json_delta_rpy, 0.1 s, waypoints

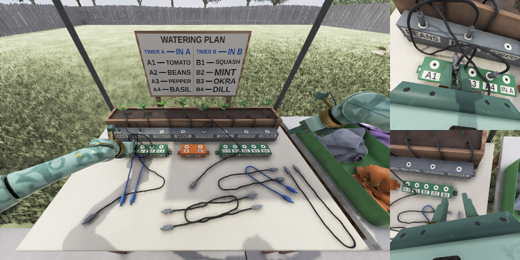R 559 -428 198, 48 16 -86, 34 -94 2, 34. L 590 326 64, 71 1 -71, 1 -100 -1, 15. Base. Head 0 43. Camera 157 -1 574, 73 0 -68, 0 -100 0

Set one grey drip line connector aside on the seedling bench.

{"right": {"position": {"x": 1.1, "y": 0.8, "z": -0.9}, "rotation": {"roll": 0.0, "pitch": 0.1, "yaw": 0.0}}, "left": {"position": {"x": -0.6, "y": 0.9, "z": -14.2}, "rotation": {"roll": -0.1, "pitch": 1.1, "yaw": -0.4}, "grip": 0.00}, "base": {"forward": 0.2, "left": -0.3, "turn_left": 0.0}, "head": {"pan": -0.4, "tilt": 0.1}}
